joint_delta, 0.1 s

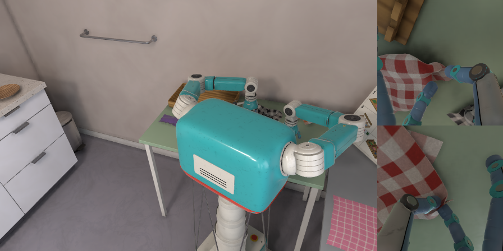R joints 80 29 -83 92 82 -78 -165, 437 -58 39, 0 0 -100, -43 -90 0, 0, tips 0 -8 121, 75 0 122, 0 4 120, -75 0 122. L joints 67 47 -64 100 79 -90 -24, 463 190 78, -1 -1 -100, -5 100 -1, 18, tips 0 17 122, 89 0 114, 0 -14 121, -88 0 115. Torso joints 428. Base. Camera -696 -468 1095, 55 55 -62, 65 -75 -9

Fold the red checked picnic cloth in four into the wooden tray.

R512523514536514482533500t500527476i501500500m500466463r500500500 L514502511506515483522519t500507502i505500496m500490503r496500496
